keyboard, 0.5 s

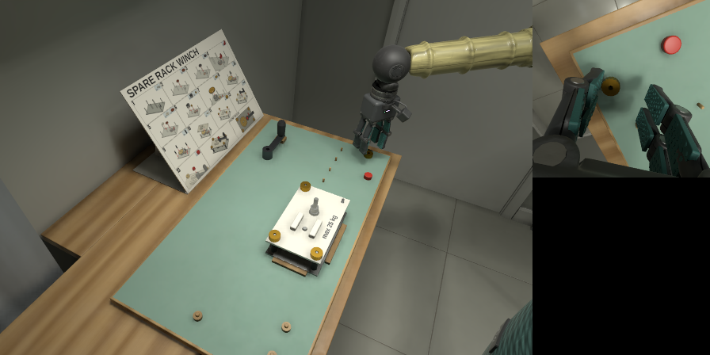R 302 623 806, -1 100 -1, -90 -1 -43, 50. Camera 701, 1 69 72, 100 -2 0

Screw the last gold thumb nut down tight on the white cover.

> d10 f12 w9 q10
